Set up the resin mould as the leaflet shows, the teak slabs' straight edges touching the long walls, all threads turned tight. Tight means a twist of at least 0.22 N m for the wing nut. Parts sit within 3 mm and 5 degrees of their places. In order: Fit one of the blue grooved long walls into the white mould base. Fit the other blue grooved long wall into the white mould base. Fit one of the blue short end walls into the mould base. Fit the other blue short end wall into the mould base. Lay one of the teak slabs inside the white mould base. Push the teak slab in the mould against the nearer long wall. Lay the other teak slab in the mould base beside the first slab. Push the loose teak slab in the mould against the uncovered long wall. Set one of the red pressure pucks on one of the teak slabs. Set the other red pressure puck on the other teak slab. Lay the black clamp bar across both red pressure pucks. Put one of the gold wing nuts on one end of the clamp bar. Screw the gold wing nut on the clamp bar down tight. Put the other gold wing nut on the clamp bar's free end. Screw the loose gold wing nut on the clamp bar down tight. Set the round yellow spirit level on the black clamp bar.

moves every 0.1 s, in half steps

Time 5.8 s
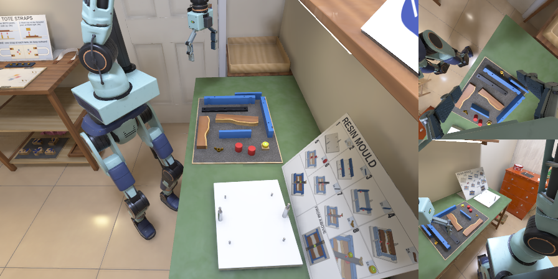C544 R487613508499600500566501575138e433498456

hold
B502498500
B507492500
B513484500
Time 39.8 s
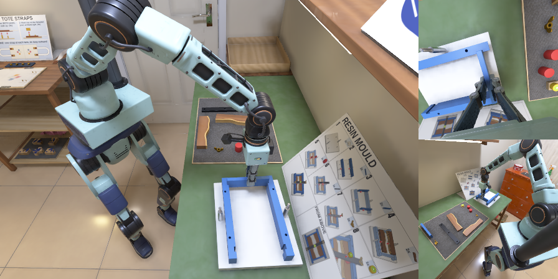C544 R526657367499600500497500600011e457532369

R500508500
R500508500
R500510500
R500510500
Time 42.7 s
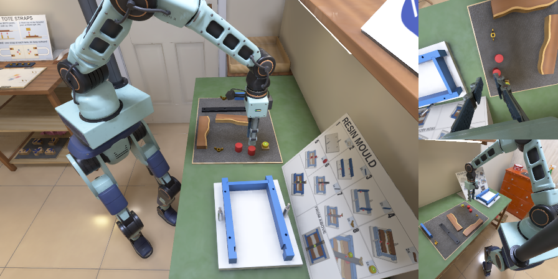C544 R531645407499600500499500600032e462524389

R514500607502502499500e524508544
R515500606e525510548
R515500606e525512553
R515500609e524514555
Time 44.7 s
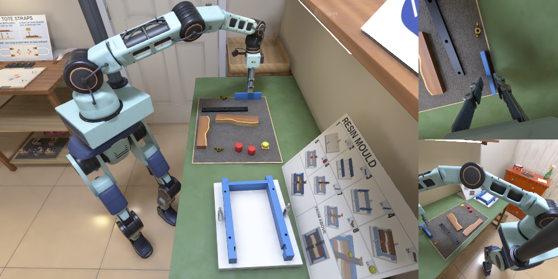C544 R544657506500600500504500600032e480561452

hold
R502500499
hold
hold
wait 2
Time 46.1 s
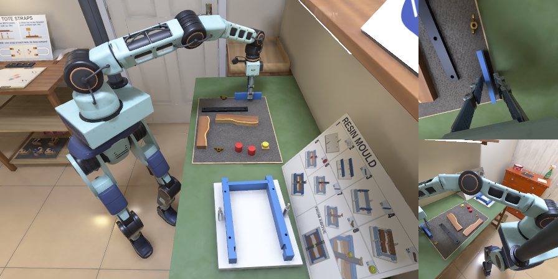C544 R544666507500600500503500600032e480567454

R500500500
hold
hold
hold
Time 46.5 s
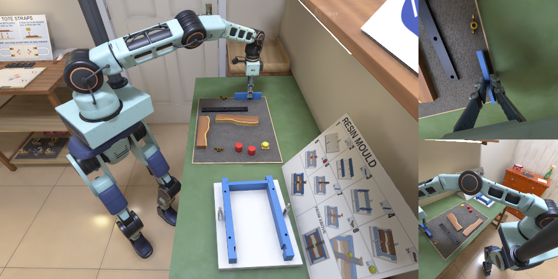C544 R544666507500600500503500600011e480567454

hold
hold
hold
R500474500
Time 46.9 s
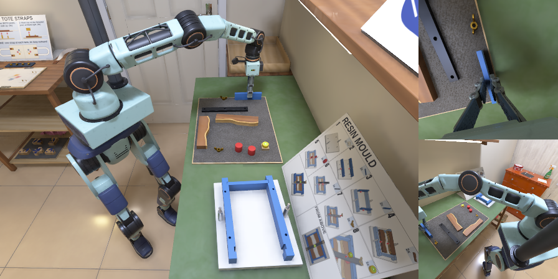C544 R544666507500600500503500600011e480567454

R500448500
R499420494e497456483
R498408485
R497410458
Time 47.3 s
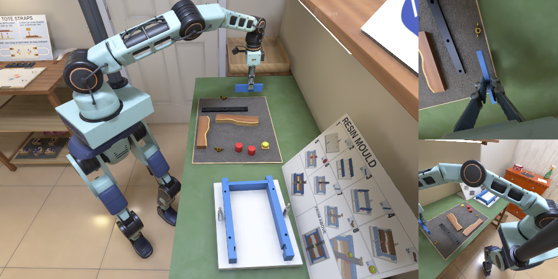C544 R544651506501600500503500600011e479557450

R493428433
R492460411499498503500
R491484397
R490498391
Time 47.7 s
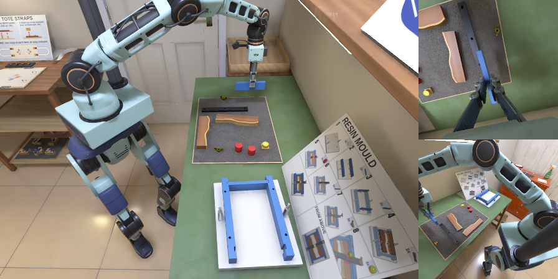C544 R543641488500600500502500600011e478542435

R491498393
R491500393
R491500393498498501500
R490500391e483472429
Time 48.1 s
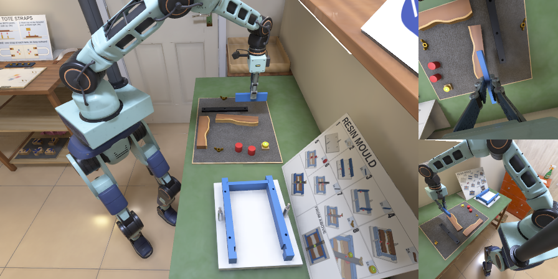C544 R541641464500600500502500600011e474532420

R489498394
R491500393
R492500390
R491500393500498500500
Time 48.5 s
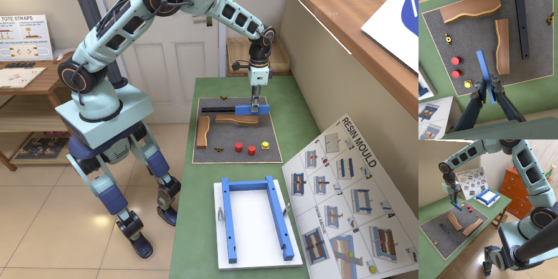C544 R539641441500600500501500600011e470527406

R491498393
R489500394
R490500391499500503500
R490500391
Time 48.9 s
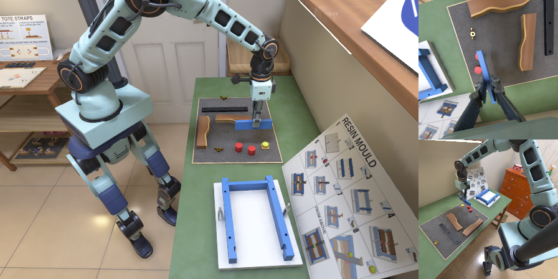C544 R537640418500600500500500600011e465525395

R490500391498500501500
R491500393
R490498391498498501500e477504446
R490500391
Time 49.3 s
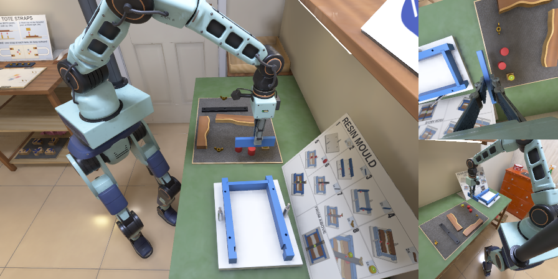C544 R535640394500600500500500600011e460525384

R490500391
R491500393
R491500393
R488500392499498498500
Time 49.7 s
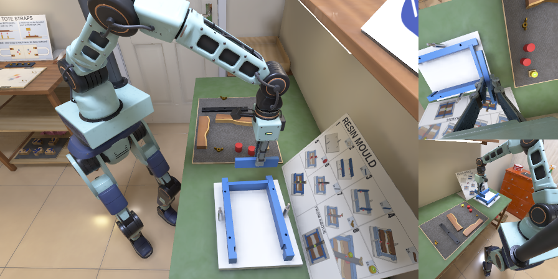C544 R533640371499600500499500600011e456528374

R489500394
R490498391
R490500391498500501500
R491500393
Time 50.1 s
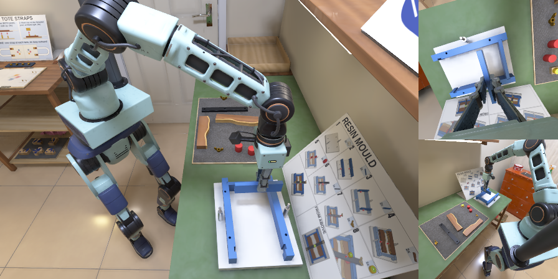C544 R531640347500600500498500600011e453532365

R490500396
R489500394498498501500e493546458
R489502394e496550461
R492518404
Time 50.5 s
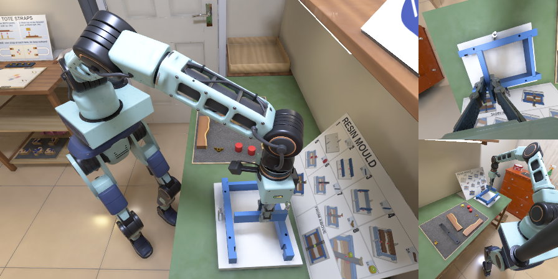C544 R529640327499600500497500600011e452542356

R494532423
R496542452
R499538482
R502522499
